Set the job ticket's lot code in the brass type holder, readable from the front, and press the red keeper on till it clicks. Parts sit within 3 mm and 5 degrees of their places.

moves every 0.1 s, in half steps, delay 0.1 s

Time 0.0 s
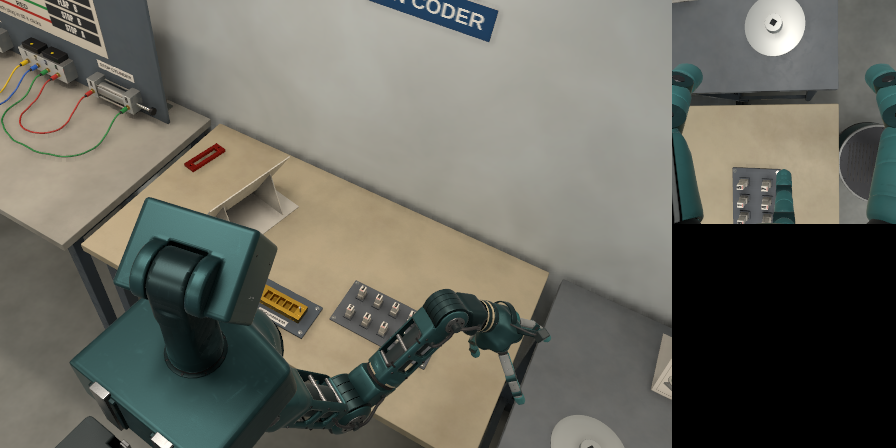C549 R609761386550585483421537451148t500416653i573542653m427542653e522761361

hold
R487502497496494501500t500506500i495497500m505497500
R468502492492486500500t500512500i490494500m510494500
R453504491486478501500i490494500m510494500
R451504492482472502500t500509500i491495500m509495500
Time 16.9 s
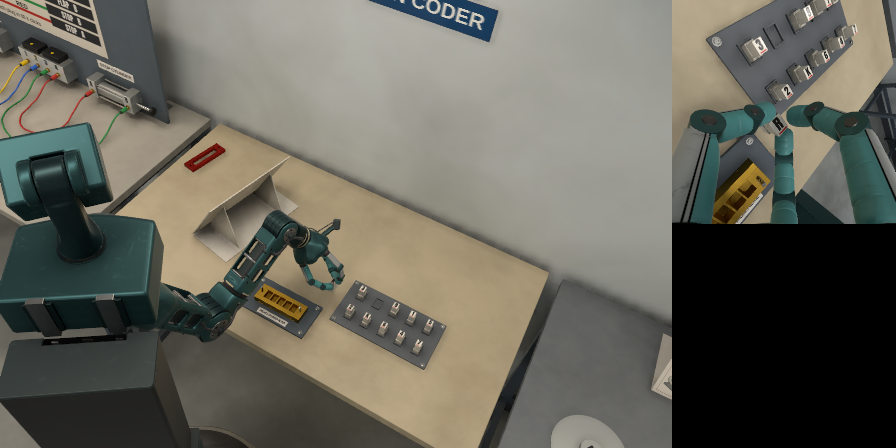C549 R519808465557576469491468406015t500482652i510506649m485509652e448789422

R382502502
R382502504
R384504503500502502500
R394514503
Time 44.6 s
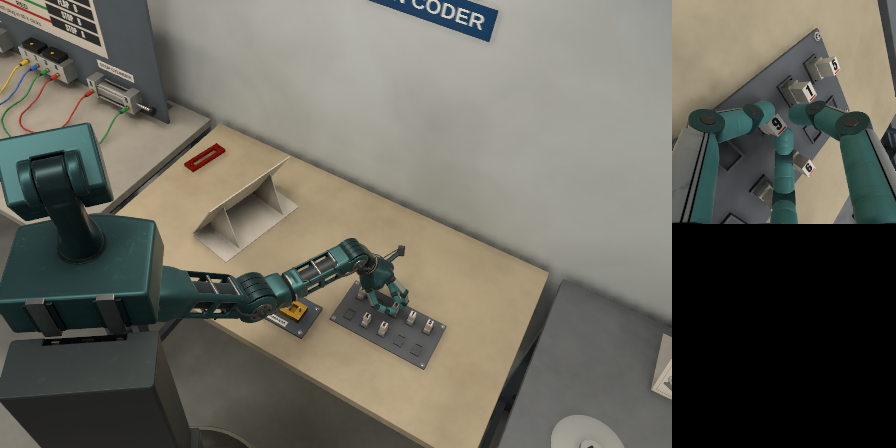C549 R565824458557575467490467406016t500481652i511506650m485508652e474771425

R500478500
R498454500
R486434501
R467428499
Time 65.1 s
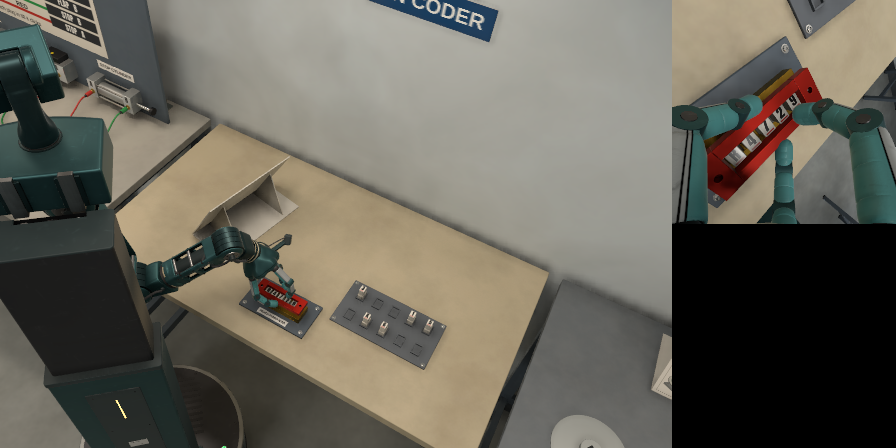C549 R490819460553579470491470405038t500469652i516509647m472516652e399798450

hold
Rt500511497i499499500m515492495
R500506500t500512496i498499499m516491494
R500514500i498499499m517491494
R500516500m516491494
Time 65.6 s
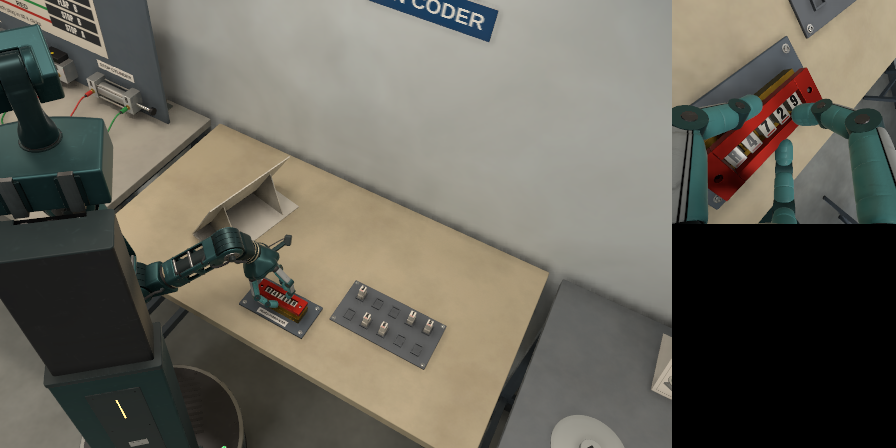C549 R490820460553579470491470405037t500469652i514508647m472516652e399798450

R500514500
R498514500
R498512500
R500510500
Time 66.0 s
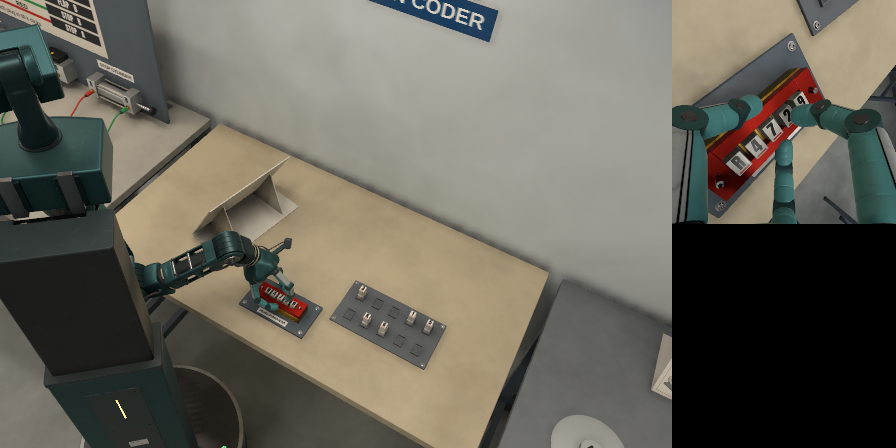C549 R490823460554579470491470405036t500469652i514508647m472516652e398798449

R500512500
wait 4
R500506500
R500502500
R500498500
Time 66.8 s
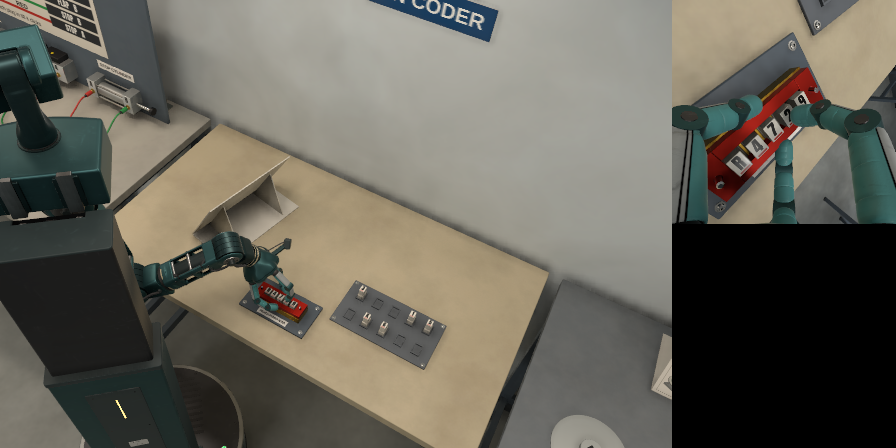C549 R490823460554579470491470405036t500469652i514508647m472516651e398798449

R500494500
hold
hold
R500498500t500510497m512493496
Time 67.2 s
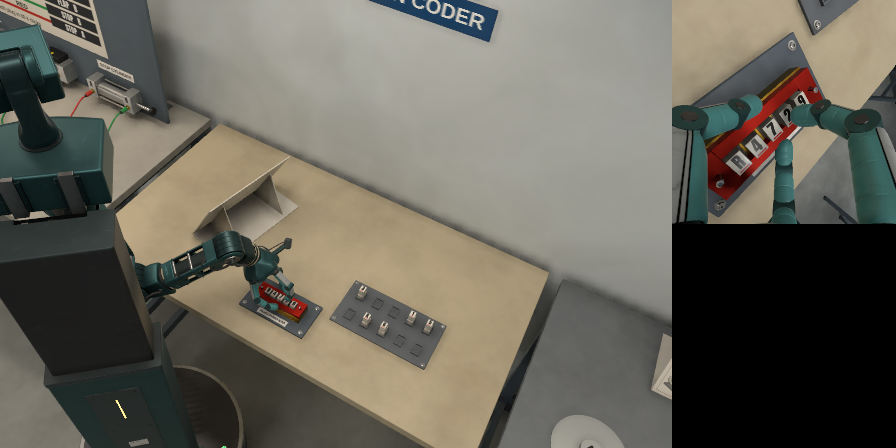C549 R490823460553579470491470405037t500469652i514508647m472516652e398798449

R500500500t500503499m504498499
Rt500499500i501500500m499500500
Rt500499500i501501500
R500502500t500498500i502501500m499501500
Rt500498500i503502501m498501500
Rt500494500i508505502m495503500
Rt500490500i517510504m490506500
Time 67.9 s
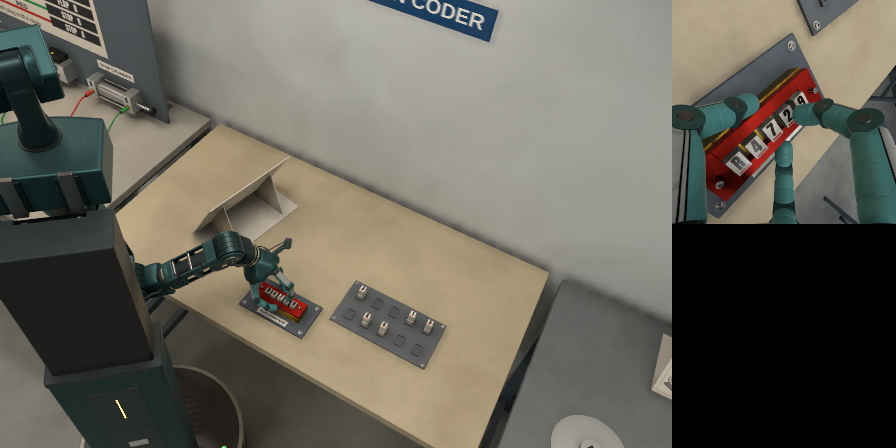C549 R490823460553579470491470405045t500464652i517510647m468518652e398798449

Rt500492500i518510504m493504500
Ri514508503m497502500
Ri508505502
R500498500i505503501
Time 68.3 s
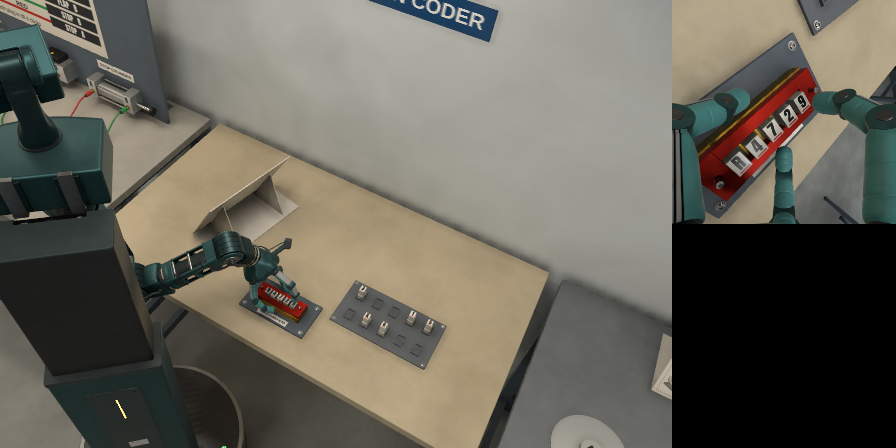C549 R490823460553579470491470405068t500457652i534519651m462522652e398798449

R500490500
R500478500
R498466500
R495454503
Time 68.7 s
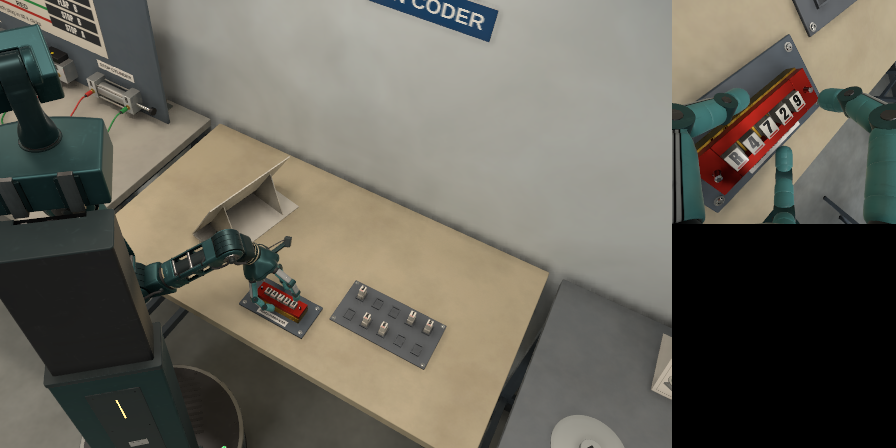C549 R490819460553579470491470405070t500457652i537521652m462522652e399798450

R487444509
R478436513
R469434517
R461438520
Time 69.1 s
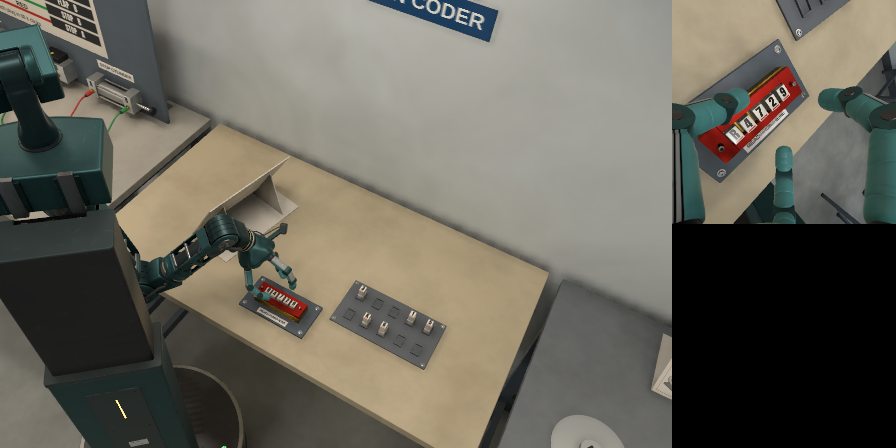C549 R485806462554579470491471405070t500457652i537522652m462522652e403797451

R462448522
R469458519
R484474509
hold
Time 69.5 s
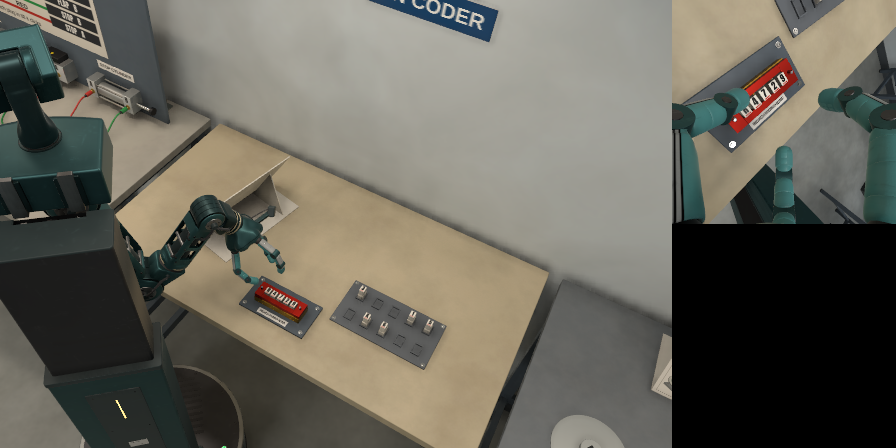C549 R479798466554579470491471405070t500457652i537522652m462522652e405797453

R500500500
hold
hold
hold
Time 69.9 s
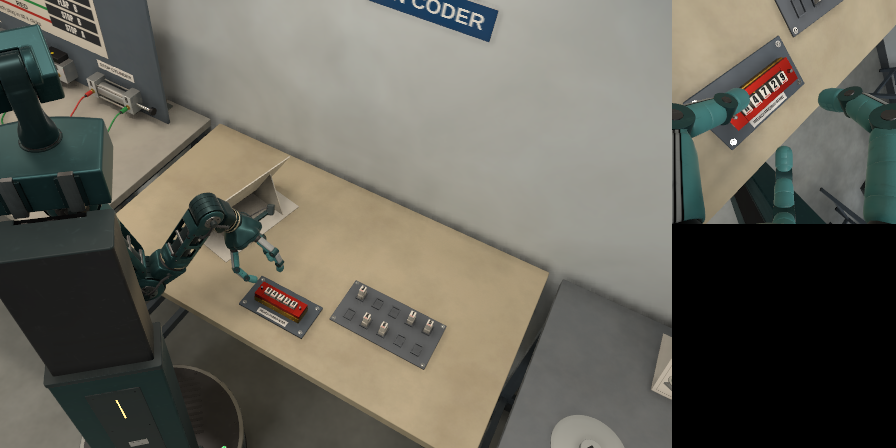C549 R479797466553579470491470405070t500457652i537522652m462522652e406797453

hold
hold
hold
hold
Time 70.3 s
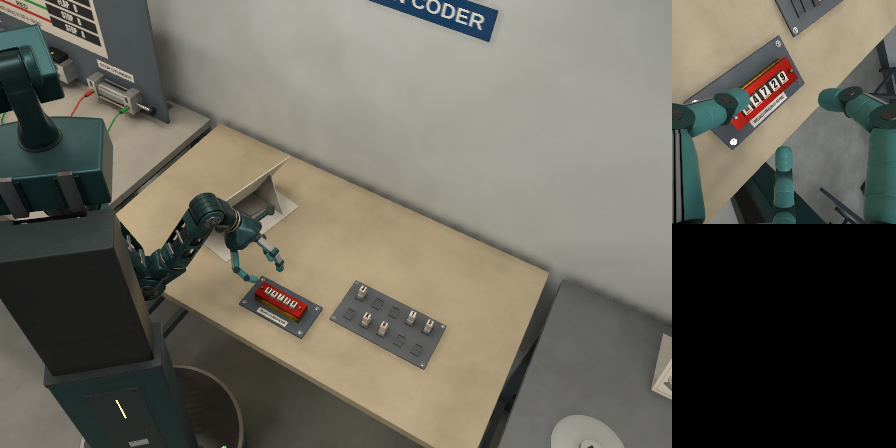C549 R479797466553579470491470405070t500457652i537522652m462522652e406797453

done
